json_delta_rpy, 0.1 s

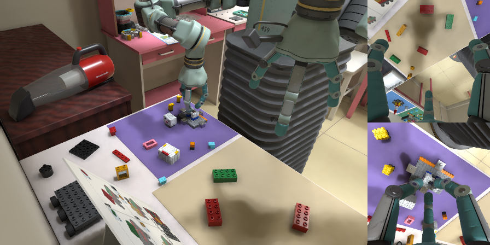R 387 -68 61, 0 0 -100, -8 100 0, 23, tips 0 -20 150, 17 9 149, -16 9 149. L 472 324 320, 0 0 -100, 0 -100 0, 142, tips 0 82 147, 71 -41 147, -71 -41 147. Base. Camera 860 542 577, -47 -64 -61, -82 57 2

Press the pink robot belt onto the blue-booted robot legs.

{"right": {"position": {"x": 14.0, "y": 3.2, "z": 3.8}, "rotation": {"roll": -0.1, "pitch": 0.0, "yaw": 1.5}, "grip": 0.31, "thumb": {"thumb_x": 0.0, "thumb_y": -1.4, "thumb_z": -0.4}}, "left": {"position": {"x": -0.5, "y": 0.0, "z": 0.2}}}
